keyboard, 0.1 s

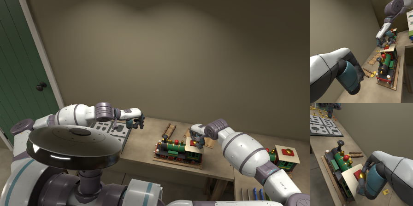R 240 957 786, -1 100 -1, -32 1 95, 10, tips 24 36 133, 26 78 135, 9 55 79. L -76 891 851, 33 94 9, -78 33 -53, 0, tips 30 -55 100, 26 -59 153, 8 -54 93. Base. Camera 1115, 0 64 77, 100 -1 0

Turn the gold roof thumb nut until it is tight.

R> d1 e6 x10
